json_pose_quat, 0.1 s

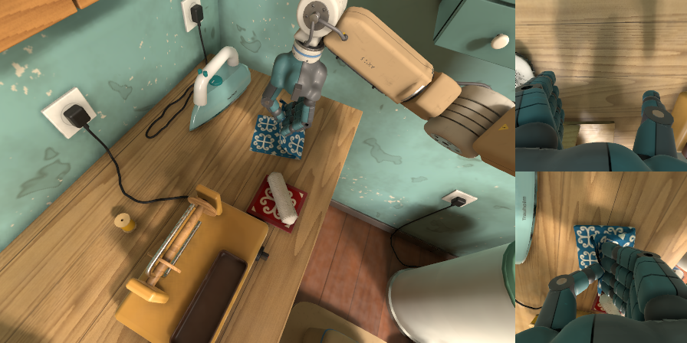R 553 -524 93, 8 3 -100, -96 -27 -9, 0, tips 0 -9 177, 43 11 183, 14 11 183, -14 11 183, -43 11 183. L 660 241 79, 2 0 -100, 0 -100 0, 156, tips 0 97 180, 43 -93 183, 14 -93 183, -14 -93 183, -43 -93 183. Camera 443 -73 558, 17 -48 -86, -89 -44 7
{"right": {"position": [0.553, -0.524, 0.093], "rotation": [0.037, -0.796, 0.603, -0.021], "gripper": 0.000, "thumb": [0.000, -0.009, 0.177], "index": [0.043, 0.011, 0.183], "middle": [0.014, 0.011, 0.183], "ring": [-0.014, 0.011, 0.183], "little": [-0.043, 0.011, 0.183]}, "left": {"position": [0.660, 0.241, 0.079], "rotation": [0.000, 1.000, -0.002, 0.012], "gripper": 0.156, "thumb": [0.000, 0.097, 0.180], "index": [0.043, -0.093, 0.183], "middle": [0.014, -0.093, 0.183], "ring": [-0.014, -0.093, 0.183], "little": [-0.043, -0.093, 0.183]}}

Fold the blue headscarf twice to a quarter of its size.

{"right": {"position": [0.582, -0.514, 0.088], "rotation": [0.035, -0.798, 0.601, -0.020], "thumb": [0.000, -0.008, 0.177], "index": [0.043, 0.010, 0.182], "middle": [0.014, 0.010, 0.182], "ring": [-0.014, 0.010, 0.182], "little": [-0.043, 0.010, 0.182]}, "left": {"position": [0.662, 0.241, 0.077], "rotation": [0.001, 1.000, -0.003, 0.011]}}
